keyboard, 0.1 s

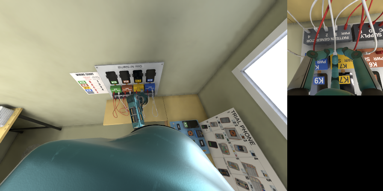R -17 705 462, -4 64 77, -84 -44 32, 12, tips 0 -14 152, 12 7 152, -13 8 152. Base. Head 22 57. Camera 909, 0 84 54, 100 0 0

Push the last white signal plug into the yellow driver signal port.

> w2 q1 x12
